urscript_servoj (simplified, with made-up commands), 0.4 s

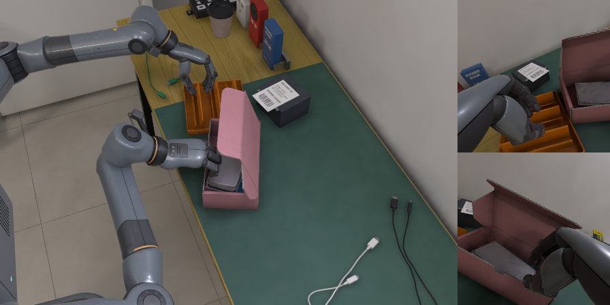R joints 65 13 -73 100 9 -100 109, 552 145 872, 35 15 -92, 90 -31 30, 16, tips 17 31 123, 25 63 124, 6 64 124, -14 65 121. L joints 15 72 -5 103 81 -59 23, 605 382 873, 3 -37 -93, -100 2 -5, 20, tips 17 -29 124, 25 -65 125, 6 -65 124, -14 -66 121. Torso joints 520. Base. Camera 402 -571 1861, 17 58 -79, 96 -28 0
right: servoj([1.1364, 0.2350, -1.2675, 1.7412, 0.1599, -1.7506, 1.8969])
right: rq_move(212)
right: set_thumb([0.017, 0.031, 0.123])
right: set_index([0.025, 0.063, 0.124])
right: set_middle([0.006, 0.064, 0.124])
right: set_ring([-0.014, 0.065, 0.121])
left: servoj([0.2576, 1.2515, -0.0936, 1.7952, 1.4121, -1.0229, 0.4046])
left: rq_move(203)
left: set_thumb([0.017, -0.029, 0.124])
left: set_index([0.025, -0.065, 0.125])
left: set_middle([0.006, -0.065, 0.124])
left: set_ring([-0.014, -0.066, 0.121])
set_torso([0.520])
set_base([0.000, 0.000, 0.0000])

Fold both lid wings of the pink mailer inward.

right: servoj([1.1313, 0.2320, -1.2766, 1.7227, 0.1468, -1.7374, 1.9081])
right: rq_move(203)
right: set_thumb([0.017, 0.029, 0.124])
right: set_index([0.025, 0.065, 0.124])
right: set_middle([0.006, 0.065, 0.125])
left: servoj([0.3483, 1.2089, -0.1365, 1.6390, 1.5311, -1.1011, 0.1299])
left: rq_move(202)
left: set_thumb([0.017, -0.028, 0.124])
left: set_middle([0.006, -0.065, 0.125])
left: set_ring([-0.014, -0.065, 0.121])
set_base([0.000, 0.000, 0.0001])
